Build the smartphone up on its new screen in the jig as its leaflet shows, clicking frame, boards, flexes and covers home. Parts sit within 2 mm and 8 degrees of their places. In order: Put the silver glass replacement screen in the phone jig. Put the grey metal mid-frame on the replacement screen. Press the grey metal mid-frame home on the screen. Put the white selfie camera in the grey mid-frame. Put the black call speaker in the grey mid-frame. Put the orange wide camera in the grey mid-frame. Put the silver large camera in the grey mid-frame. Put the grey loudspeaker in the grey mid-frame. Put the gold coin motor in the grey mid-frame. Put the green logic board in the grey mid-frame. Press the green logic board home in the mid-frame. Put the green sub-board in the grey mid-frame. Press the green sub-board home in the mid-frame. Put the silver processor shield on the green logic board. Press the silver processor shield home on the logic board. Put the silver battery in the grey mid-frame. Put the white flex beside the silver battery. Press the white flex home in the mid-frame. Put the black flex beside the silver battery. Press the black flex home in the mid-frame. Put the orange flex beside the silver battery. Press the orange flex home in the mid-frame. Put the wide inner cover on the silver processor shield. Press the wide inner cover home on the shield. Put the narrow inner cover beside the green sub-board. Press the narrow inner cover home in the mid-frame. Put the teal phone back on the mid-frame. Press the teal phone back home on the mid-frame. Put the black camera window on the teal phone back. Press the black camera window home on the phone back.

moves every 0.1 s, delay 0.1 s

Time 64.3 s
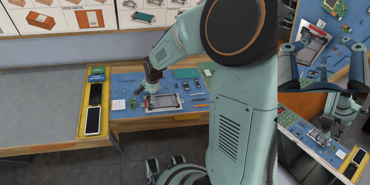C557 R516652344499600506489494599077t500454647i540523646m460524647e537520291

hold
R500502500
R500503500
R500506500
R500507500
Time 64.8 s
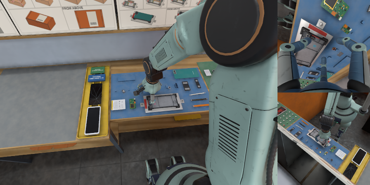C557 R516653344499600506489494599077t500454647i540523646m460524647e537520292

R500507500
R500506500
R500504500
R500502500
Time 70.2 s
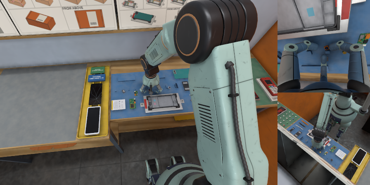C557 R520665361509600503416506554032t500476632i521512633m479512633e534534307

R508500502
R504499501
R499498500
R497494499499500502500
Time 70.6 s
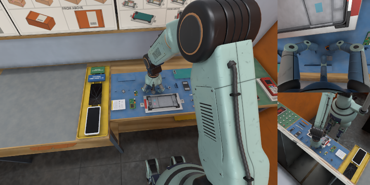C557 R523665361509600504416506554032t500476632i521512633m479512633e535534308

R497489499498500504500
R497487499497501505500
R496488499496500506500
R497492500497500505500
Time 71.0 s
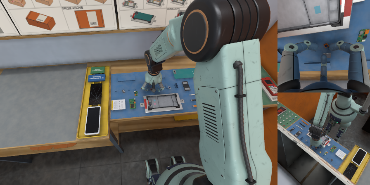C557 R521661361504600501416503554032t500476632i521512633m479512633e536532306

hold
hold
hold
Rt500506500i496497500m504498500
hold
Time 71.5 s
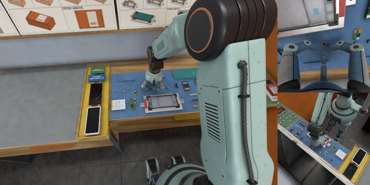C557 R520659361500600498416501554032t500476632i521512633m479512633e538532306

R500501499i495497500m504497500
Rt500501499i497498498m503498498
Rt500507495i489494492m511493492
Rt500501499i495498498m504498498
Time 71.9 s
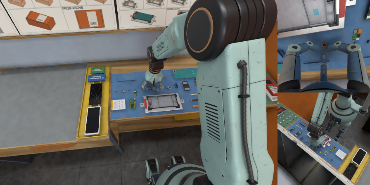C557 R520659361500600498416501554021t500482632i516509633m484509632e537532306

Rt500507496i490494494m510494494
Rt500497503i505503504m495503504
R499501500i506503504m495503504
R499504500501499500500
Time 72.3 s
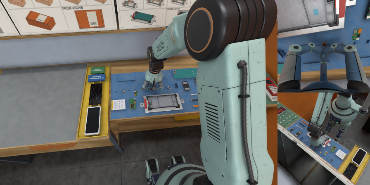C557 R520659361500600498416501554005t500487629i508505628m491505627e537532306

R500507500501498500500
R500509500500497500500
R500510500
R500508500500499500500
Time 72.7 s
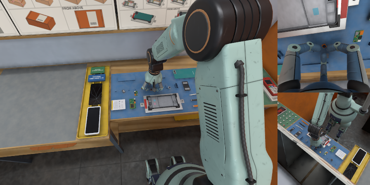C557 R520662361500600499414501552018t500483632i515508632m485508632e537533307

R500506500
R500504500
R500503500
hold
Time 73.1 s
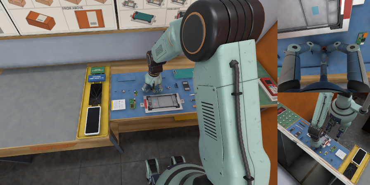C557 R520665361500600499414501551018t500483632i515508632m485508632e537535308

hold
hold
Rt500505500i496498500m504498500
hold
Rt500505500i496498500m504498500
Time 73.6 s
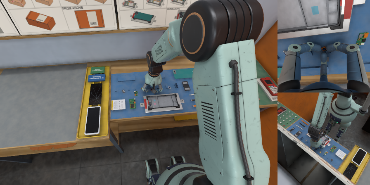C557 R520665361500600499414501551017t500484632i514508632m486508632e537535308

Rt500504500i496498500m504498500
Rt500504500i496498500m504498500
Rt500500499i498499499m501499499
Rt500502497i496498496m504498496
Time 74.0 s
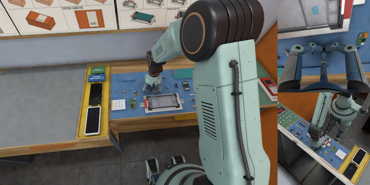C557 R520665361500600499414501551009t500488634i511507634m489506634e537535308

hold
Rt500502498m504498497
hold
Rt500502499
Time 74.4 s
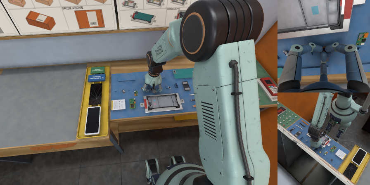C557 R520665361500600499414501551009t500488632i511506633m489506632e537535308

hold
hold
R500495498500501500500
R499490493500504500500
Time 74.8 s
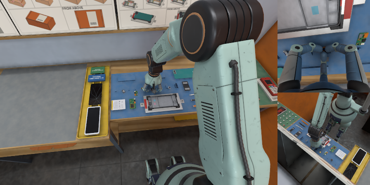C557 R520665361500600499414501551009t500488632i511506632m489506632e537535308

R497486482500510500500
R495484470500516500500
R494487461500519500500
R493494459500519500500
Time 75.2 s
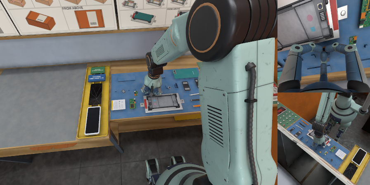C557 R519659351500600499424500566009t500488632i511506632m489506632e537528302

R495500467499516500500
R497503479499512500500
R499503491499507500500
hold
